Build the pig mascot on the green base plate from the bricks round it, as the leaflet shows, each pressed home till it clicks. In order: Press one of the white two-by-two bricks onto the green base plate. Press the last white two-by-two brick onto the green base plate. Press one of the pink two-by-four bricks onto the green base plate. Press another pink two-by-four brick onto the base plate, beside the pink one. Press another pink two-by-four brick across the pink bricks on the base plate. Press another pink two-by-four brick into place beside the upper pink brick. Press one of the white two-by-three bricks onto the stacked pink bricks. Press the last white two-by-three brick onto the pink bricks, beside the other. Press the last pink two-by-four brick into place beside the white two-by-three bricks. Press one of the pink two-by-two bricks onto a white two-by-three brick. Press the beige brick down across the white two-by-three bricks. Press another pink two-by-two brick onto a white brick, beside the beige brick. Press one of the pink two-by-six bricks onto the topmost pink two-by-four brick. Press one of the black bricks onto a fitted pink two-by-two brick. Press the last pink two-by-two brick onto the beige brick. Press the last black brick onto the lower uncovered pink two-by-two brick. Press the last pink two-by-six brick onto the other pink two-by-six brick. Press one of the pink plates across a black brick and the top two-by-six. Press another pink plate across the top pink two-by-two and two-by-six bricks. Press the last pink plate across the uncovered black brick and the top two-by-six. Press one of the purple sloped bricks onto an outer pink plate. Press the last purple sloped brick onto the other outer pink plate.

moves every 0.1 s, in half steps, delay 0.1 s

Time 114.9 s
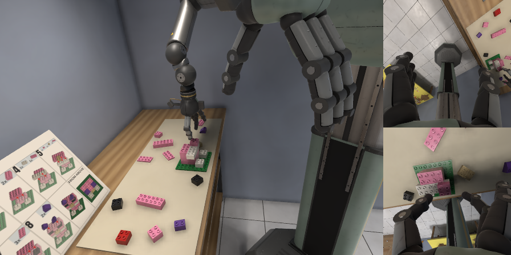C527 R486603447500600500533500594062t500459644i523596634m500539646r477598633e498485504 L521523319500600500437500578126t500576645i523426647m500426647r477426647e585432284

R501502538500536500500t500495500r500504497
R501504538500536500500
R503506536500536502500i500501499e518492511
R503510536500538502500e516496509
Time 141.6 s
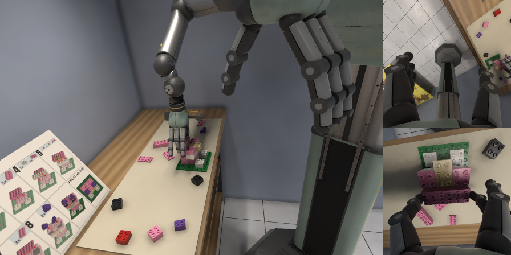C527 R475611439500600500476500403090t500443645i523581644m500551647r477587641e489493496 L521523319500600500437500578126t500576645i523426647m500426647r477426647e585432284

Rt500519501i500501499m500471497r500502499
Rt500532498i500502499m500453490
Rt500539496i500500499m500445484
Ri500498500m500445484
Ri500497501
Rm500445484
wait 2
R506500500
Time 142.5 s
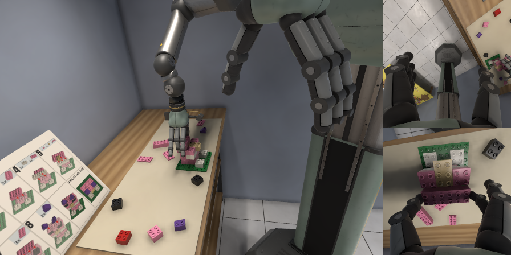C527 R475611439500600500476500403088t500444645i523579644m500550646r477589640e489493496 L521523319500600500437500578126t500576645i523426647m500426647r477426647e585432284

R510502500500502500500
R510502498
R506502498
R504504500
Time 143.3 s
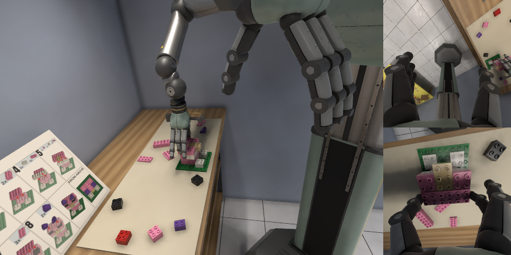C527 R476612438500600500475500403088t500443645i523579645m500549646r477589640e489494495 L521523319500600500437500578126t500576645i523426647m500426647r477426647e585432284

R502518500
R502522502
R504520502
R504520502
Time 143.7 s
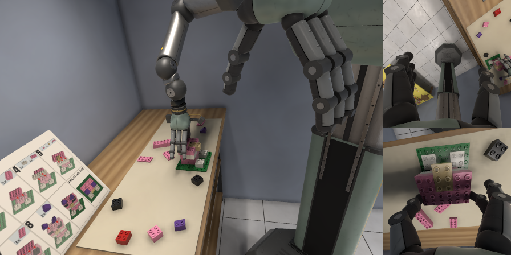C527 R476614438500600500475500403088t500443645i523579645m500549646r477589640e488494495 L521523319500600500437500578126t500576645i523426647m500426647r477426647e585432284

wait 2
R504512502t500529499i500499500m500459492
R504506502t500510501m500485500
R504502502t500499500i500501500m500500501
R504498502i500501500
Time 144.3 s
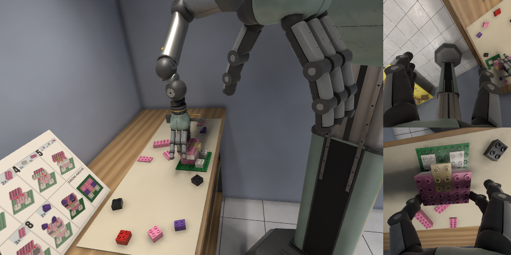C527 R476614438500600500475500403089t500442645i523578645m500549646r477589640e488494495 L521524319500600500437500578126t500576645i523426647m500426647r477426647e585432284

R504496502m500500501
R504492502t500499500m500499500
R504486502t500497500m500501499
R504482500t500493501i500508496m500507500r500504497
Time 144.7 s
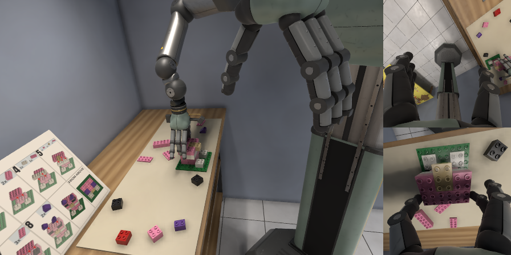C527 R476613438501600500475500403094t500440644i523579645m500552646r477589640e489494495 L521523319500600500437500578126t500576645i523426647m500426647r477426647e585432284

R502478500t500493500i500514492m500512500r500506495
R502476498t500496500i500514492m500510500r500505496
R502478498t500501500i500513491m500504500r500510492
R502484500i500511492
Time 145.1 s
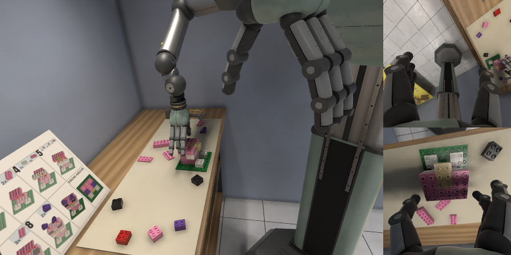C527 R477609438500600500475500403110t500434645i523590639m500561646r477591639e490492497 L521523319500600500437500578126t500576645i523426647m500426647r477426647e585432284

Rt500503500i500509493m500499500
R502496500r500507494
Rt500502500r500504496
Rr500504496
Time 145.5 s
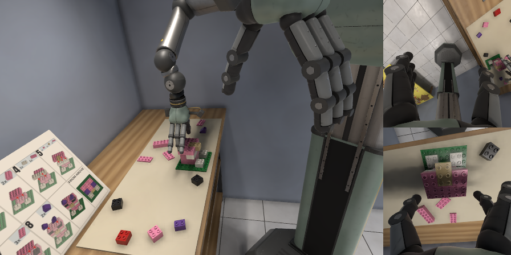C527 R476607438501600500475500403107t500436645i523601630m500561646r477599633e490491497 L521523319500600500437500578126t500576645i523426647m500426647r477426647e585432284

R502496498i500501499m500497500
R496486492500498500500t500504500m500493500
R487476482500496500500t500507500m500490500
R471474467500492502500t500510500m500489501
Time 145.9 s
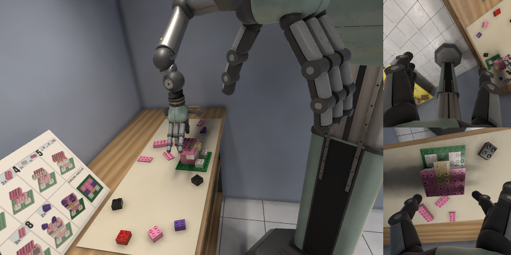C527 R475605437500600500476500403101t500439645i523602629m500557646r477599633e490491497 L521523319500600500437500578126t500576645i523426647m500426647r477426647e585432284

R454476451500490502500t500510500m500489500
R440482438500486500500t500508500m500489500
R432486430502484500500t500507500m500488500e448528434
R430492426502484500500t500507500m500495500
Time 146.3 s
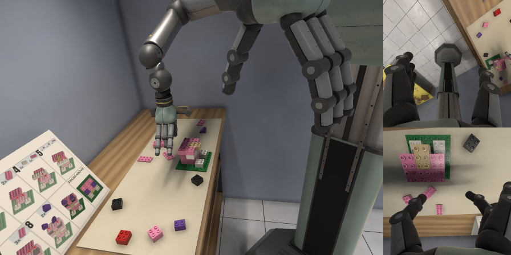C527 R464601426500600499485499401078t500448645i523603629m500544646r477599633e485495491 L521523319500600500437500578126t500576645i523426647m500426647r477426647e585432284

R430496428500484500500t500508500m500495500
R434502430500484500500t500509500
R432504428500484502500t500499500m500499500
R432510428500484502500t500506500i500498502m500485498r500503498
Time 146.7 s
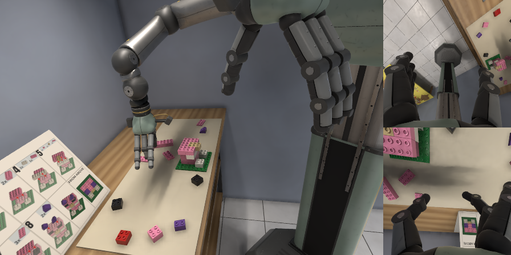C527 R448601410501600500498500400064t500456645i523603629m500538646r477599633e474500475 L521523319500600500437500578126t500576645i523426647m500426647r477426647e585432284

R432514428500484502500t500501500i500499500m500499500r500504496
R434518430500484502500t500505500i500500499
R434524432500484502500t500504500i500501499e477514399
R438532436500484502500
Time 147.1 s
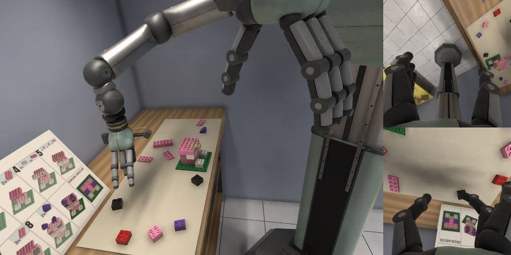C527 R432605395501600500510500400059t500458645i523601630m500535646r477602630e467506456 L521523319500600500437500578126t500576645i523426647m500426647r477426647e585432284

R444538442500486502500
R461544457500490502500
R475544473500494502500
R488534490
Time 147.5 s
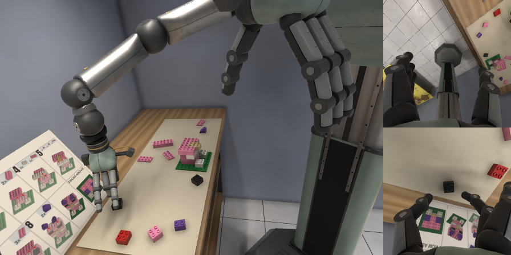C527 R421614384501600501519500402058t500461645i523603629m500537646r477603629e465510434 L521523319500600500437500578126t500576645i523426647m500426647r477426647e585432284

R498522498
R502510502
R504502502
hold
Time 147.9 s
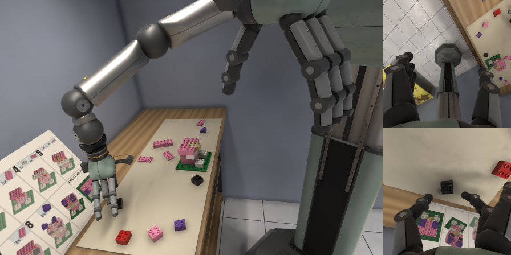C527 R419619383500600500520500402058t500461645i523603629m500537646r477603629e466513429 L521523319500600500437500578126t500576645i523426647m500426647r477426647e585432284

hold
hold
hold
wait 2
R502512500t500502500m500498500
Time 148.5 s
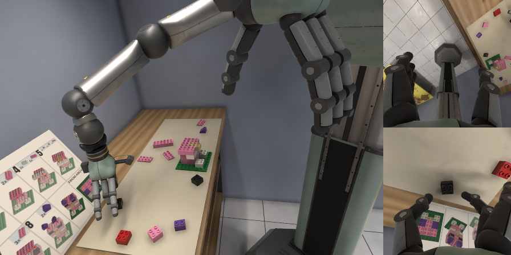C527 R419619383500600500520500402058t500461645i523603629m500537646r477603629e466513429 L521523319500600500437500578126t500576645i523426647m500426647r477426647e585432284

R502528500t500505500m500495500
R504538498t500509500m500492500
R502534498t500511500m500489500
R504526500t500512500m500488500
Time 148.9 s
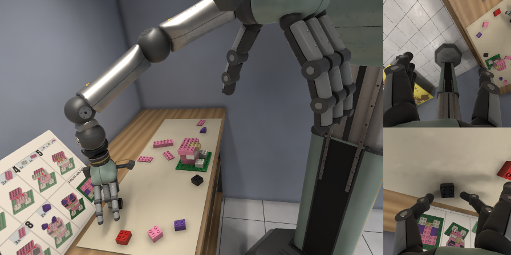C527 R419624383500600500520500402051t500465645i523603629m500533646r477603629e468516425 L521523319500600500437500578126t500576645i523426647m500426647r477426647e585432284

R502514500t500513499m500488500
R504504500m500492500
Rt500505499i500498501m500495499r500499502
Rt500506498i500494505m500491497r500497503
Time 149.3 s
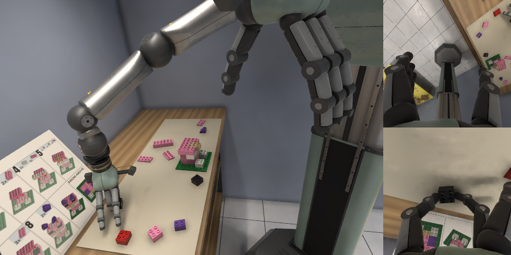C527 R419629383500600500520500402028t500476645i523603629m500522647r477603629e469519422 L521523319500600500437500578126t500576645i523426647m500426647r477426647e585432284

Rt500508497i500494505m500487495r500494505
Ri500494505r500494505
Rt500509497i500494505m500486495r500494505
Ri500493505m500487496r500494505
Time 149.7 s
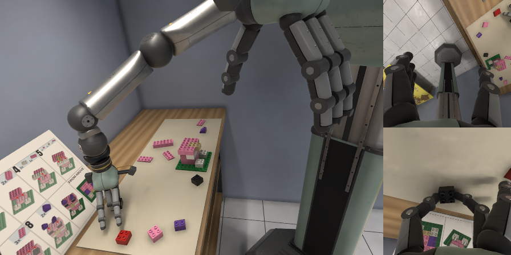C527 R419629383500600500520500402027t500477645i523597634m500521646r477598633e469519422 L521523319500600500437500578126t500576645i523426647m500426647r477426647e585432284

Ri500493504r500493505
Ri500493504r500493505
Ri500493504r500493504
Ri500493504r500493504
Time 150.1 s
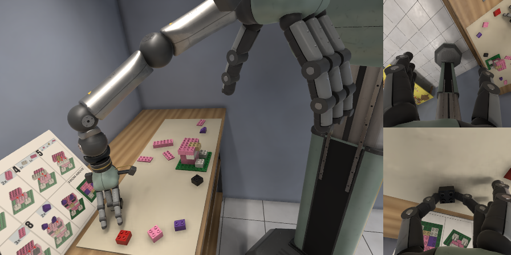C527 R419629383500600500520500402027t500477645i523588639m500521646r477591639e469519422 L521523319500600500437500578126t500576645i523426647m500426647r477426647e585432284

Ri500493504
Ri500493503r500495503
hold
hold
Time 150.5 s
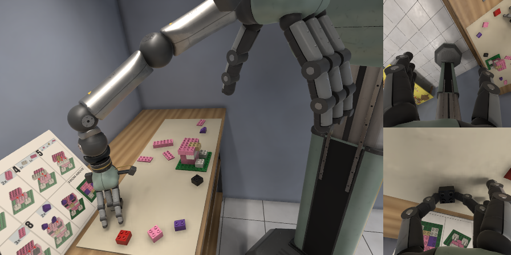C527 R419629383500600500520500402027t500477645i523581644m500521646r477584642e469519422 L521523319500600500437500578126t500576645i523426647m500426647r477426647e585432284

R506480502
R508462504
R516442509498502500500
R529428517498506500500
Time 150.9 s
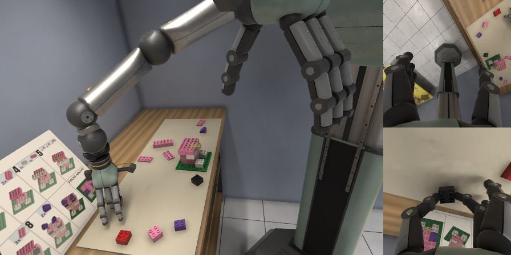C527 R419625383500600500520500402027t500477645i523578645m500521646r477581644e468517426 L521523319500600500437500578126t500576645i523426647m500426647r477426647e585432284

R545426533500508500500
R559430542500510500500e497464588
R570440550500514500500
R576450554500514498500
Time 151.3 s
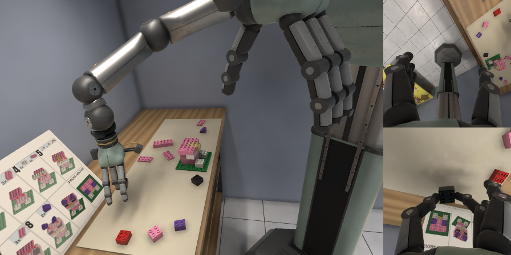C527 R428610389499600500514500401027t500477645i523578645m500521646r477581644e466509446 L521523319500600500437500578126t500576645i523426647m500426647r477426647e585431284

R580460557502514498500
R582468557502516498500
R584474559500516498500
R584478559500516498500
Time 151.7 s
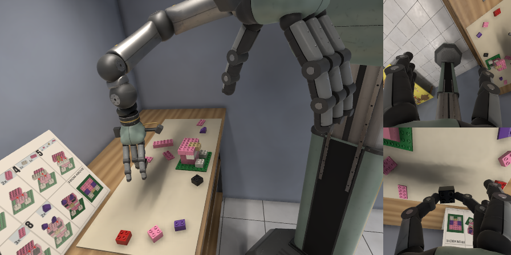C527 R445601402499600500502500400027t500477645i523578645m500521646r477581644e470504465 L521523319500600500437500578126t500576645i523426647m500426647r477426647e585431284

R586484561500516500500
R586490561500516500500
R584496561500516498500
R582502559500516498500
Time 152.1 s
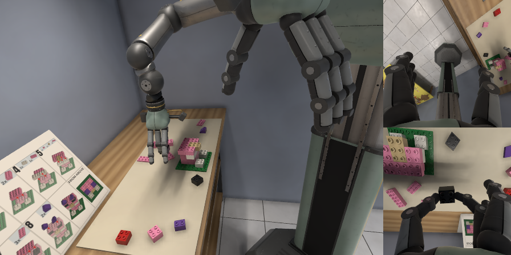C527 R463598415499600500490500401027t500477645i523578645m500521646r477581644e478499481 L521523319500600500437500578126t500576645i523426647m500426647r477426647e585432284

R578508554500514498500
R568516548500512500500
R545524533500508500500
R527528519500504500500
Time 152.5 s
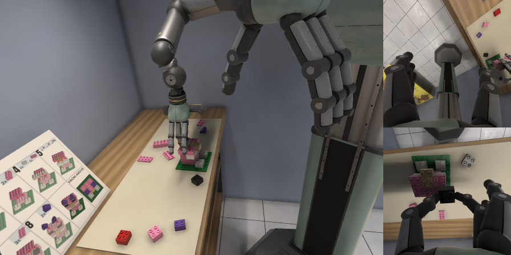C527 R479600427499600500479500402027t500477645i523578645m500521646r477581644e486494492 L521523319500600500437500578126t500576645i523426647m500426647r477426647e585432284

R512524508500502500500
R504518502
R502508500
hold
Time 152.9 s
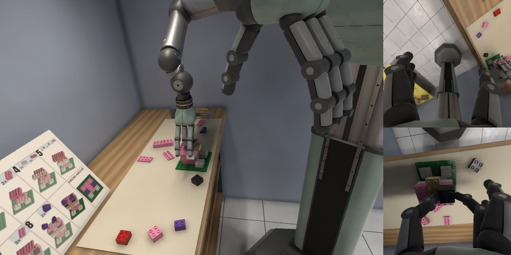C527 R483605429500600500477500403027t500477645i523578645m500521646r477581644e486495493 L521523319500600500437500578126t500576645i523426647m500426647r477426647e585432284

hold
hold
Rt500517494i500504499m500475489r500502499
Rt500527488m500461478r500502498
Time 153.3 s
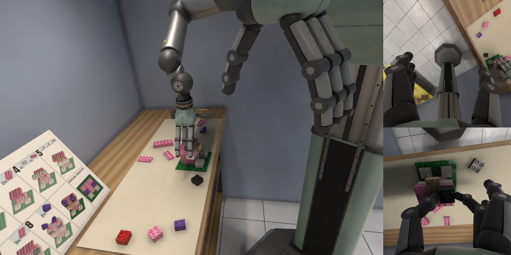C527 R483606429500600500477500403026t500477645i523578645m500521646r477581644e486495493 L521523319500600500437500578126t500576645i523426647m500426647r477426647e585432284

Rt500532484i500502499m500454471r500501499
Ri500498501r500499500
Rr500496502
Ri500498501
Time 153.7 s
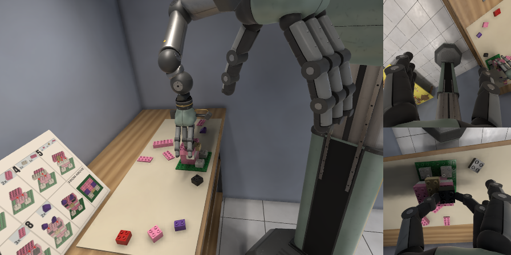C527 R483606429500600500477500403024t500478644i523580644m500520646r477582643e486495493 L521523319500600500437500578126t500576645i523426647m500426647r477426647e585432284

Ri500498501
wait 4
R502500498
hold
hold
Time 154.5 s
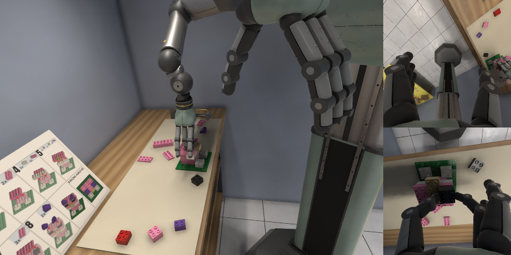C527 R483606429500600500477500403024t500478644i523578645m500521646r477579645e486495493 L521523319500600500437500578126t500576645i523426647m500426647r477426647e585432284

hold
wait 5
R502500502498500500500
R500500504496502500500
R502502504
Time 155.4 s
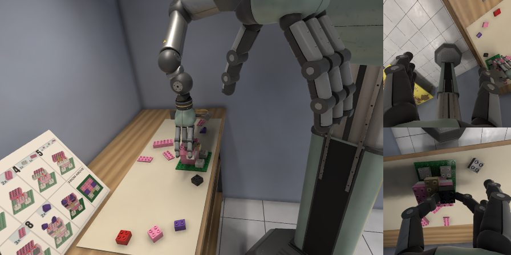C527 R482606429500600499477499403024t500478644i523578645m500521646r477579645e487495493 L521523319500600500437500578126t500576645i523426647m500426647r477426647e585432284

R502502502498500500500
R502504500
R502506500
R504508498
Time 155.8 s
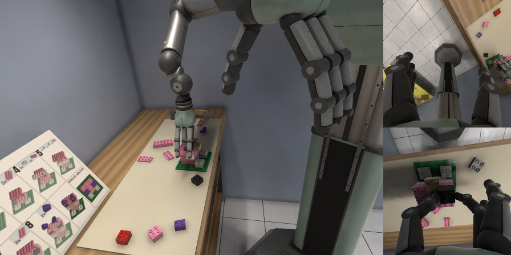C527 R482607430500600498476498403024t500478644i523578645m500521646r477579645e487495494 L521523319500600500437500578126t500576645i523426647m500426647r477426647e585432284

R504508500
R504512500
R502516500
hold
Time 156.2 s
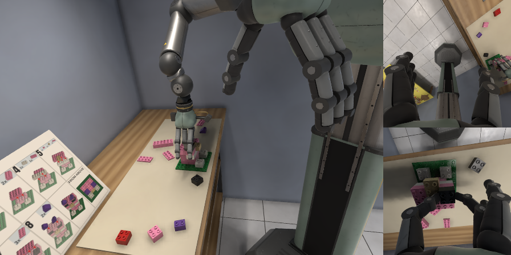C527 R482608430499600497476497403024t500479644i523578645m500521646r477579645e487495493 L521523319500600500437500578126t500576645i523426647m500426647r477426647e585432284

hold
hold
R504508500t500516494m500474490
R504504500t500501500m500499500
R504502500t500499500m500500501
